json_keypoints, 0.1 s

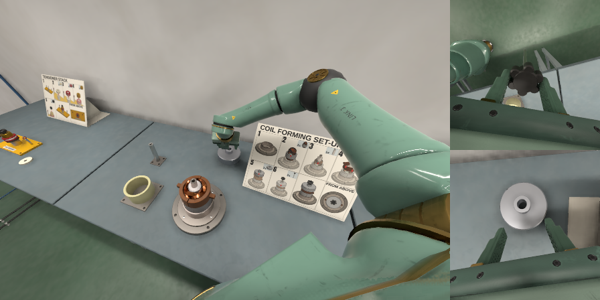R 578 -278 136, 36 -28 -89, -58 -82 2, 66. L 471 537 370, 0 0 -100, 96 26 0, 50. Base. Camera 110 -36 617, 65 -31 -69, -44 -90 0
{"right": {"points": [534.9, -244.7, 242.8, 603.2, -243.1, 135.2, 553.7, -313.5, 137.1]}, "left": {"points": [470.3, 536.2, 489.9, 504.1, 545.8, 370.0, 437.0, 527.4, 369.8]}, "base": [0.0, 0.0, 0.000]}

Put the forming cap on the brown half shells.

{"right": {"points": [533.1, -246.4, 234.1, 603.2, -242.8, 127.6, 556.6, -315.3, 129.4]}, "left": {"points": [470.1, 536.5, 490.3, 498.6, 544.5, 370.4, 442.5, 529.2, 370.1]}, "base": [0.0, -0.1, 0.000]}
